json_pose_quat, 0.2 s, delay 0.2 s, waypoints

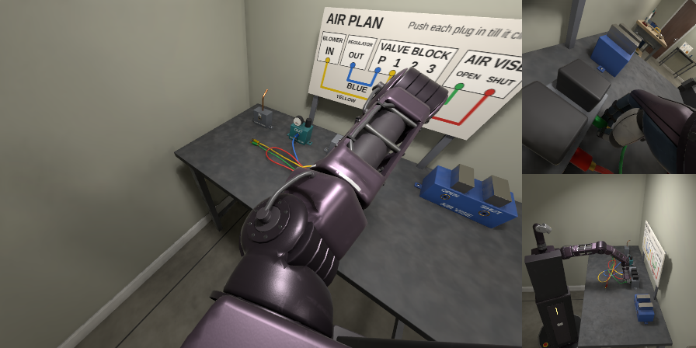R -172 -649 50, 6 -13 -99, -94 34 -11, 7, tips 15 29 104, 20 51 106, 8 46 105, -9 36 47, -19 35 43. Base. Head -71 48. Camera 73 -78 533, 22 -63 -74, -95 -32 0
{"arm": {"position": [-0.172, -0.649, 0.050], "rotation": [0.012, 0.571, -0.818, 0.074], "gripper": 0.007, "thumb": [0.015, 0.029, 0.104], "index": [0.020, 0.051, 0.106], "middle": [0.008, 0.046, 0.105], "ring": [-0.009, 0.036, 0.047], "little": [-0.019, 0.035, 0.043]}, "base": [0.000, 0.000, 0.000], "head": [-1.241, 0.835]}

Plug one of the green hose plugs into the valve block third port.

{"arm": {"position": [-0.170, -0.642, 0.056], "rotation": [0.015, 0.568, -0.819, 0.075], "gripper": 0.030, "thumb": [0.013, 0.017, 0.104], "index": [0.020, 0.061, 0.105], "middle": [0.005, 0.062, 0.105], "ring": [-0.008, 0.034, 0.053], "little": [-0.018, 0.033, 0.048]}, "base": [0.000, 0.001, 0.000]}
